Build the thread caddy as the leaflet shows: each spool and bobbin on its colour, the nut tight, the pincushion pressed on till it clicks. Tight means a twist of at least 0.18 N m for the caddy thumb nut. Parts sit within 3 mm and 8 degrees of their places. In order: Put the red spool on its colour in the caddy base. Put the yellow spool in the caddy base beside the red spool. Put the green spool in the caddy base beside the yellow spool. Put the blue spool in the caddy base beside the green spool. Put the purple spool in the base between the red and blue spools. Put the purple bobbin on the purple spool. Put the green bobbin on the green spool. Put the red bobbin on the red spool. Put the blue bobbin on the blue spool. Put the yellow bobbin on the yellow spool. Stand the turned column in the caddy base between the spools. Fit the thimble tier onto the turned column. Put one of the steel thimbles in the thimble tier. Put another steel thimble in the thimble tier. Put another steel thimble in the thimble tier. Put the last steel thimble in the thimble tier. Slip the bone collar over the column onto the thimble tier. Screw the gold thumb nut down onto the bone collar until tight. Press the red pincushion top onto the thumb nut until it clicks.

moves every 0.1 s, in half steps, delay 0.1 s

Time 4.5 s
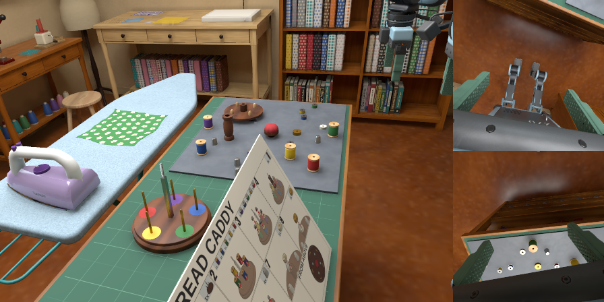C531 R611593495500600499480499402110e681539528 L603578404500600500520500598110e588558337

hold
R508508506
R522522519
R540538533
R553552543
R560560548502500501500
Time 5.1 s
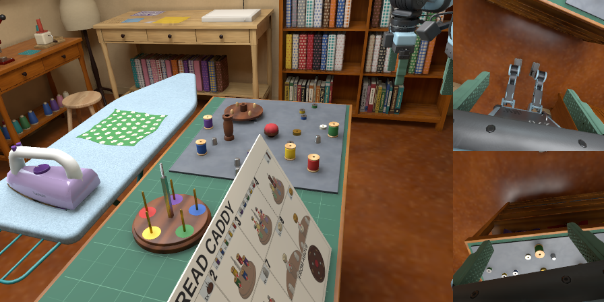C531 R619601502500600499480499402110e689548535 L603578403500600500520500598110e588558337

R559564550
R555556548
R552544545
R540526533
R524510519
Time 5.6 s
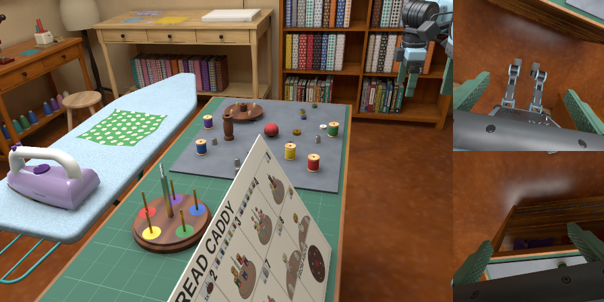C531 R633614513499600499480499402110e700581546 L603578404500600500520500598110e588558337

R515502511
R510500507
R508500508
R509500508
R512500507e504520502
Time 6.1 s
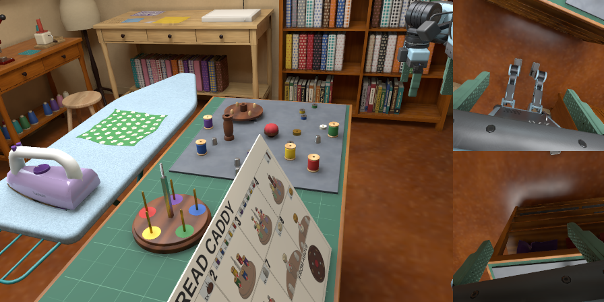C531 R636614516500600500480500402110e699592547 L603578403500600500520500598110e588558337

R512500507
R512500507e507508499
R511500509e513504499
R509500508e516500498 Le501498498
R510500507e514498498 Le501498498
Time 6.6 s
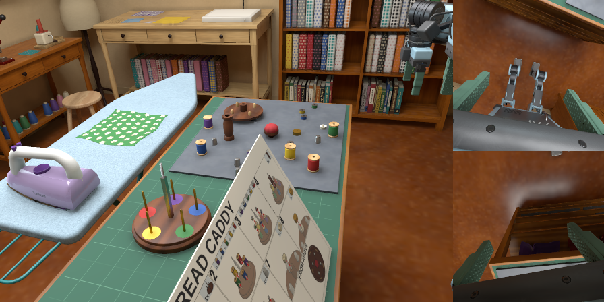C531 R639615518500600500480500402110e702594546 L603578404500600500520500598110e588558337

R510500507e514498498 Le500500500
R510500507e516498498
R509502508e517498496 Le500500500
R515500511e522498494 Le500502500
R525500518e532500492 Le500502500
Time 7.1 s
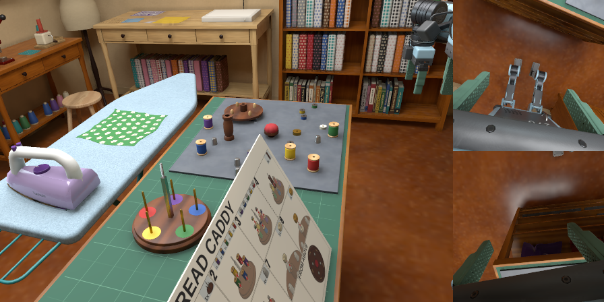C531 R642615520500600500480500402110e707594546 L603578403500600500520500598110e588558337

R532498523e541502492
R533500523e542502488 Le500500500
R533500523e542500488
R537500525e546500485
R542500529e550498481 Le502498501
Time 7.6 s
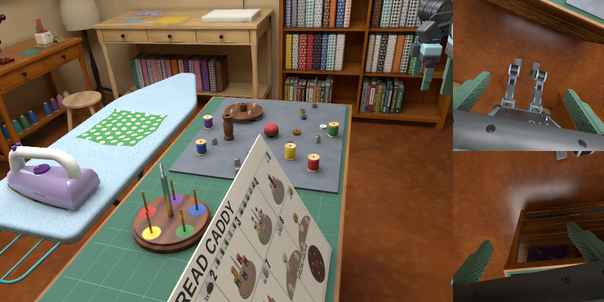C531 R651614527500600500480500402110e718594542 L603578403500600500520500598110e588557337

R535500524e539498482
R517500512e515498491
hold
hold
R500500500
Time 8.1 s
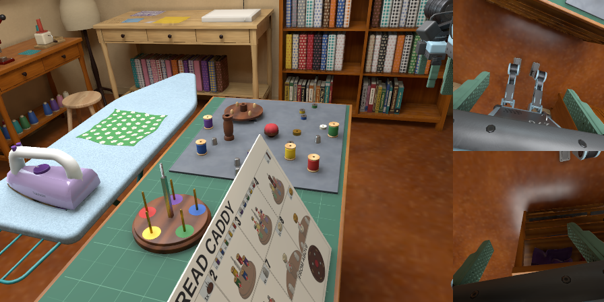C531 R656615530500600500480500402110e724594540 L603578403500600500520500598110e588557337

B501501501
B506504503
B512509507
B518515510
B524520514
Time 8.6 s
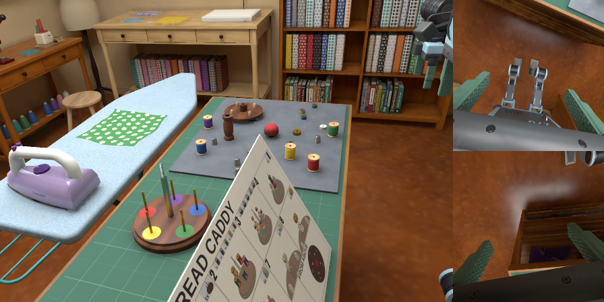C531 R648615527499600500482500402110e716594538 L598578399500600500518500598110e584557332

B529524517
B534527519
B538530521
B541533524
B543536525
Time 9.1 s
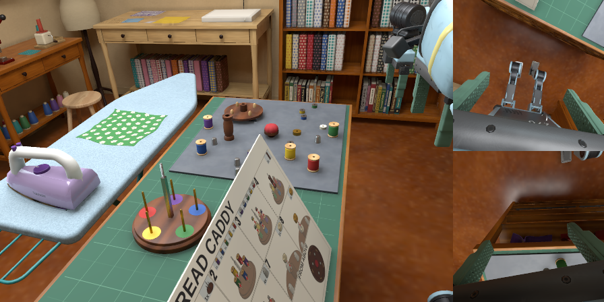C531 R617615511500600500489500401110e684594527 L577578380500600500510500599110e568557312

B545537526
B546538527
B545538527
B545537526
B543536525
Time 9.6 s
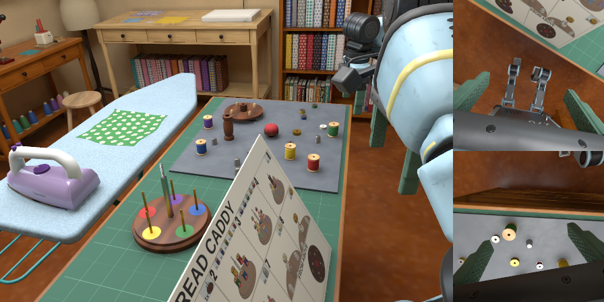C531 R578614487500600500499500400110e643594510 L551578352500600500500500600110e549557284

B541534524
B538531522
B534527520
B530524517
B525520514
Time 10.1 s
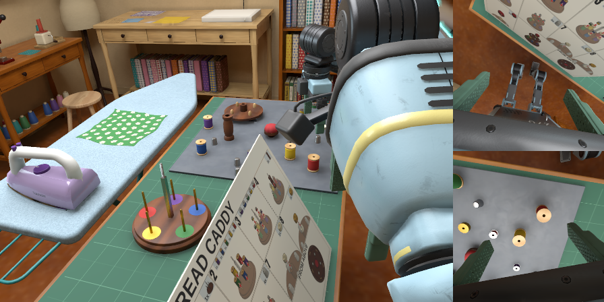C531 R548614464500600500507500400110e611594493 L532578328500600500492500600110e537557260

B519515511
B512510507
B506505504
hold
hold
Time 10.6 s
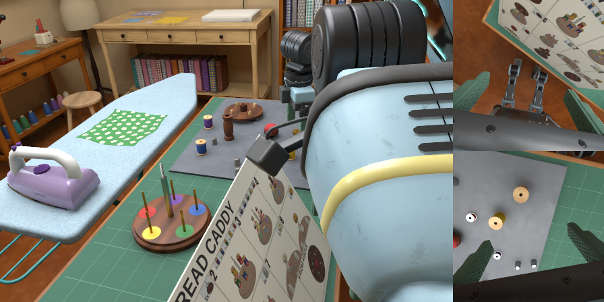C531 R540614457500600500510500400110e602594487 L527578321500600500489500599110e533557252

hold
hold
hold
R512516503
R527534508500500500460
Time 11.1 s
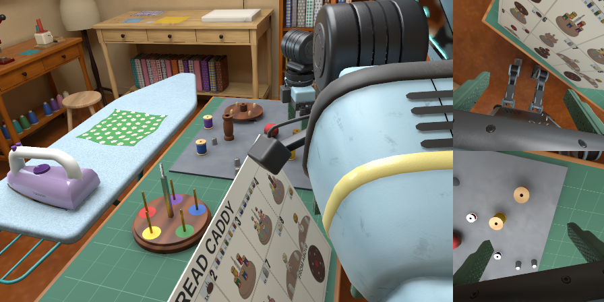C531 R541616458500600500510500400110e604595487 L527578321500600500490500599110e533557253

R542548510500500500460
R548554510500500500460
R540552509500500500460
R526544505500500500471
R512526503
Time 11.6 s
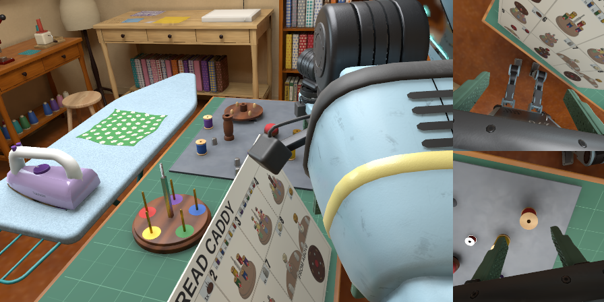C531 R551629460499600500510500400050e621600482 L528578321500600500490500599110e533557252

R504508502
hold
hold
R500500500
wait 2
R503520497499500497500
R507540494e520494494
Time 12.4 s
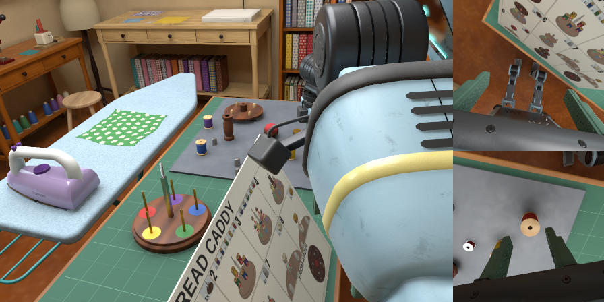C531 R552632460500600500510500400049e622600482 L528578321500600500490500599110e533557252

R506546496e519496491
R503540497
R500532500
R500524500
R500512500
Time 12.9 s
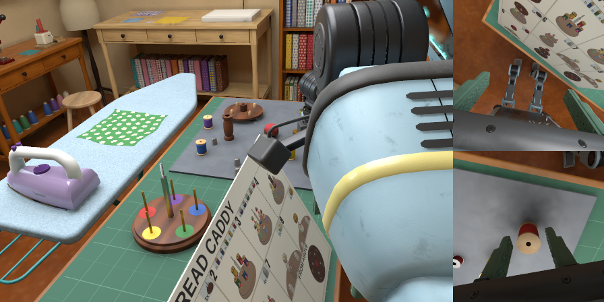C531 R553642459501600500510500400049e625600480 L528578321500600500490500599110e533557253

hold
hold
R500500500500500500477
hold
hold
hold
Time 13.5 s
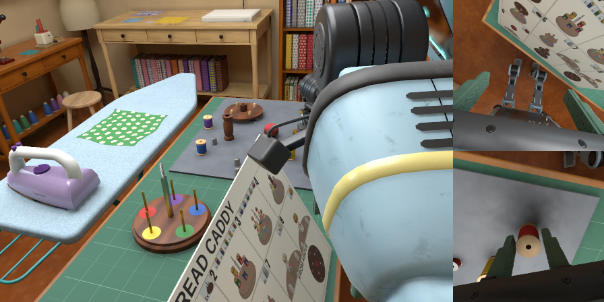C531 R553642459501600500510500400030e625600480 L528578321500600500490500599110e533557253

hold
hold
R495486498
R486470496499504502500
R460464487501510503500
R434464477500516500500
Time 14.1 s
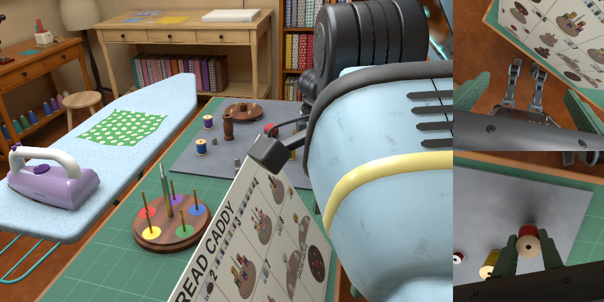C531 R549637458499600500506500400030e620599482 L528578321500600500490500599110e533557253

R414466471500520500500
R404468469500522500500
R402470465500524500500
R402472465499524502500
R402472465499524502500
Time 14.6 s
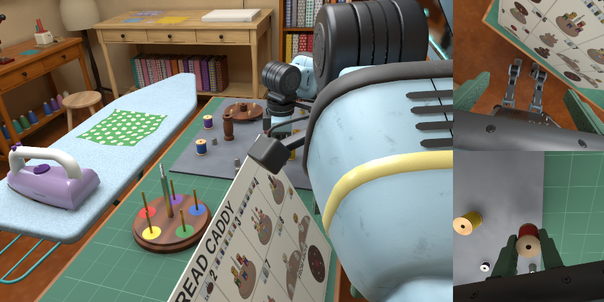C531 R523629449500600500485500401030e587593488 L528578321500600500490500599110e533557253

R402472465499524502500
R402474465499524502500
R403474468500524500500
R403474468502524501500
R402472465501524503500
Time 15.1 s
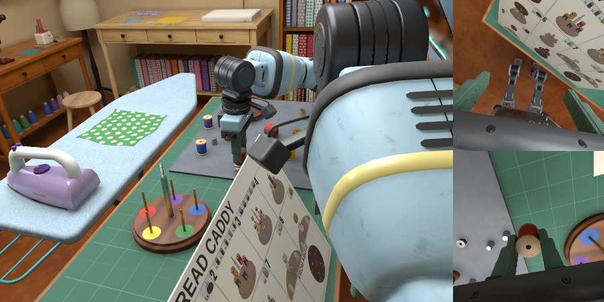C531 R497621440501600500463500407030e559585480 L528578321500600500490500599110e533557253

R402474465499524502500
R401474467499524502500
R401474467499522502500
R402474465502522501500
R402478464502524501500
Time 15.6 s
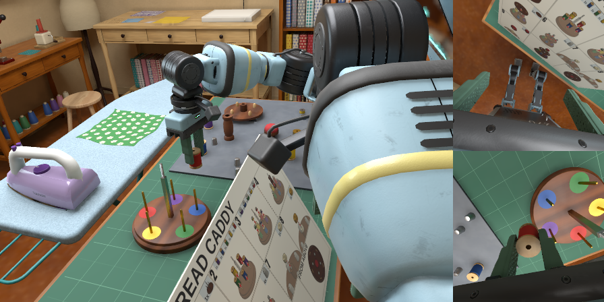C531 R470614430501600500443500418030e536576464 L528578321500600500490500599110e533557253

R401484461499524502500
R401496461499524502500
R408510462501522503500
R432526470501518503500
R458532481501512503500
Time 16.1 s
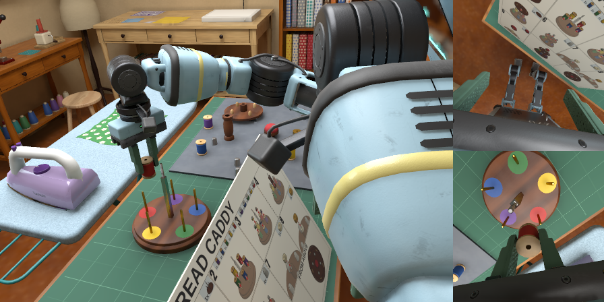C531 R446614419500600500427500432030e519573440 L527578321500600500490500599110e533557253

R481522494
R494508499
hold
hold
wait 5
R502514501
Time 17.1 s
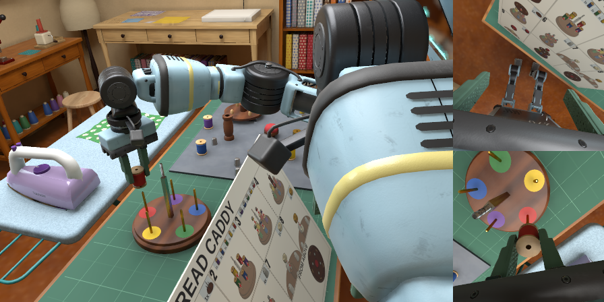C531 R443617418499600500425500434030e517574437 L528578321500600500490500599110e533557253

R504528500499500497500
R504530500
R500522500e501520507
R500520500e501518507
R500526500
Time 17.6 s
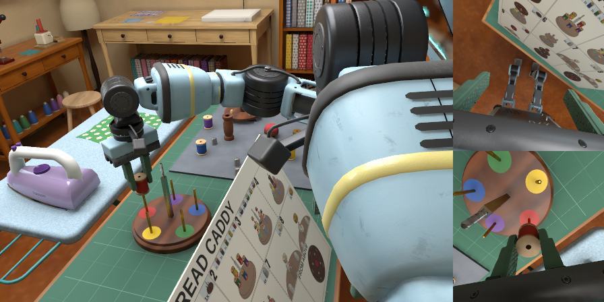C531 R444623418501600500425500434030e517578439 L528578321500600500490500599110e533557252

R500538500
R500548500
R500548500
R500542500
R499530502
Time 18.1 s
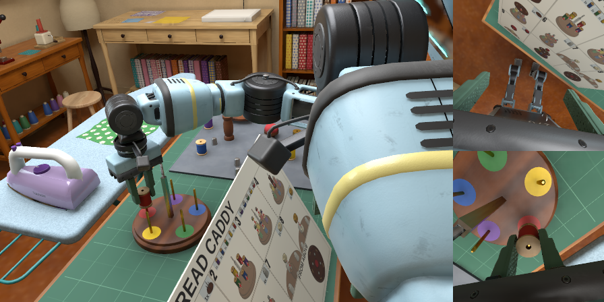C531 R444634418501600500425500434030e517583440 L528578321500600500490500599110e533557252

R500522500
hold
R500502500
hold
hold
R500500500501500503514
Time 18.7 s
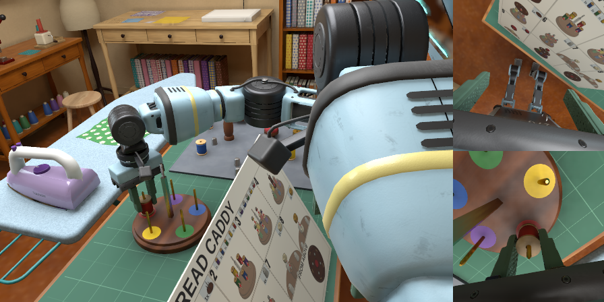C531 R444638418501600500425500434030e517584441 L528578321500600500490500599110e533557252

hold
hold
hold
R498500499
hold
hold
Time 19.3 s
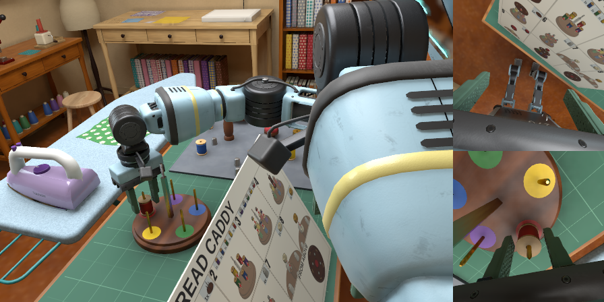C531 R444638418500600500425500434044e517584441 L528578321500600500490500599110e533557252

hold
R500482500
R502462501
R507444503500498500500
R517438510501494498506
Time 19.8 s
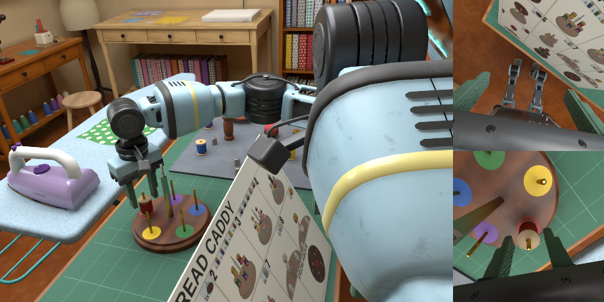C531 R444631418499600500426500433044e518581441 L528578321500600500490500599110e533557252

R540444524501486498500
R565458537500480500500
R581474549500474500500e562498586
R592490554500470500500e570514590
R594502555499468497500
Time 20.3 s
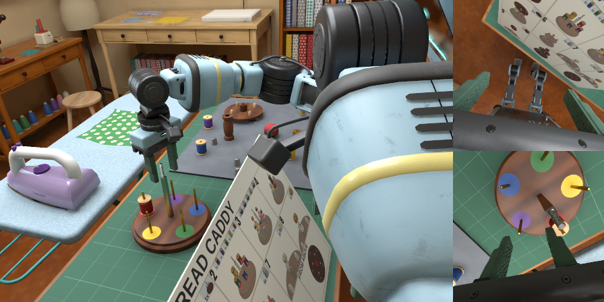C531 R462621428499600501441500420050e531578460 L528578321501600500490500599110e533557252

R594506555499468497500
R596514555501470498500
R595512557500470500500
R594512559498470499500
R595512557499470497500e591532547
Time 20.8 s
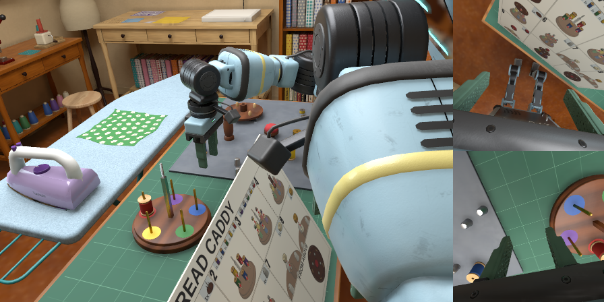C531 R487623444499600500466500406050e555583478 L528578321500600500490500599110e533557252

R593512556501472498500
R593512556501472498500
R594510559501472498500
R594512559501472498500
R593512556501472498500
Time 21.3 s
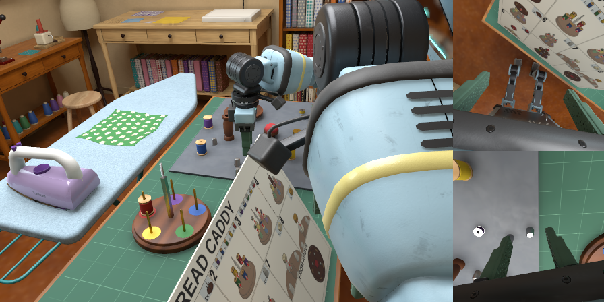C531 R512626460500600500492500400050e582592487 L528578321500600500490500599110e533557252

R591514556501472498500e603536504
R591516556501474498500e605534496
R590518555501474498500e597530488
R573518543499478497500e578520486
R552520532500484500500e563502486
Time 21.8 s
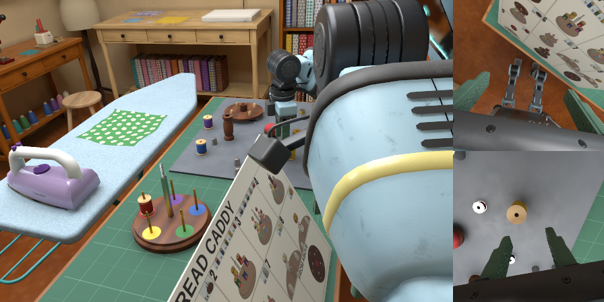C531 R536631474500600500517500401050e608600486 L528578321500600500490500599110e533557252

R526514516500492500500e536494492
hold
hold
hold
R500516500
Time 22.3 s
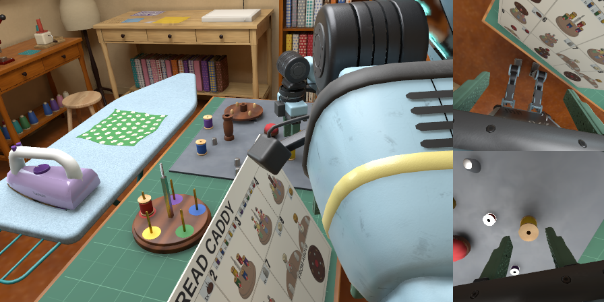C531 R539632476500600500520500402050e612600485 L527578321500600500490500599110e533557252

R500532500501500498500
R500538500
R499534502
R500526500
R500518500
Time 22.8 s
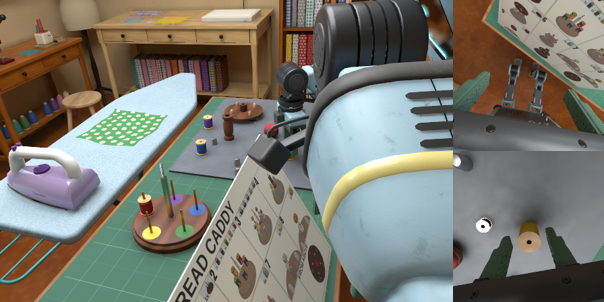C531 R539641476501600500520500402050e614600484 L528578321500600500490500599110e533557252

R500510500
hold
hold
R500500500500500500477
hold
hold
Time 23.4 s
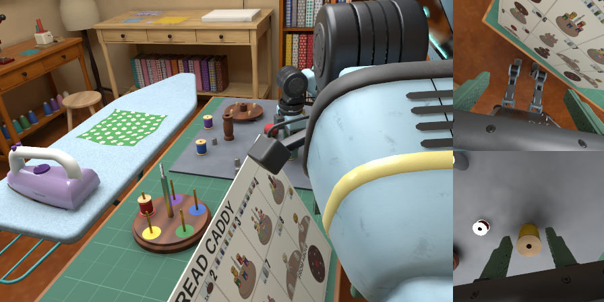C531 R539642476501600500520500402037e614601484 L528578321500600500490500599110e533557252

hold
hold
R500500500500500500496
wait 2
R495484496499500502500
R488470488
R467466466
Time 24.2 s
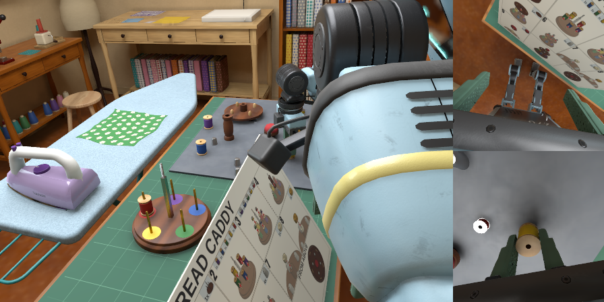C531 R538639475500600500520500402030e613600485 L528578321500600500490500599110e533557252

R445466445
R430466432
R426470426
R424472425
R423474422
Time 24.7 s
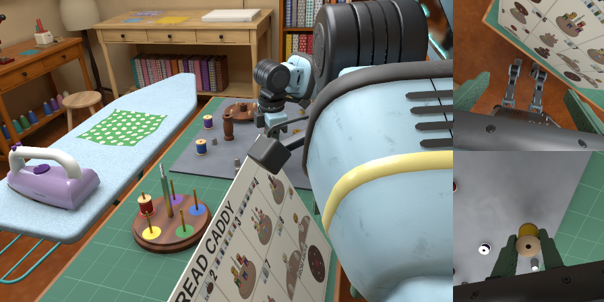C531 R520630457500600500520500402030e588594488 L528578321500600500490500599110e533557253

R423474422
R422476424
R428478429
R437480435e415480474
R435478434499498502500
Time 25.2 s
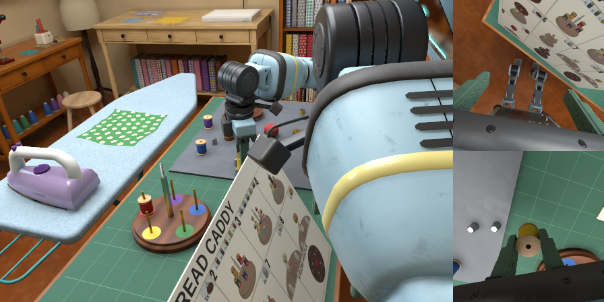C531 R500624437500600500520500402030e561585481 L528578321500600500490500599110e533557253

R429478427
R427474422
R427472418500498500500e417460440
R426470419501496503500
R427470422501496503500
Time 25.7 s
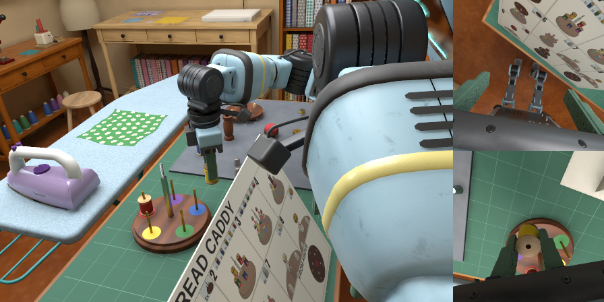C531 R481617415500600500522500403030e538576466 L528578321500600500490500599110e533557253

R422476429
R413482435
R403496453499502502500e438494414
R401512472499504502500e445506417
R420526489500504500500e458514431
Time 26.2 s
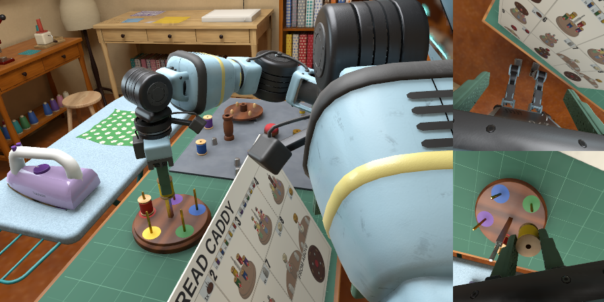C531 R457614400500600500522500402030e520572442 L528578321500600500490500599110e533557252

R446530498
R472522503499502502500
hold
hold
hold
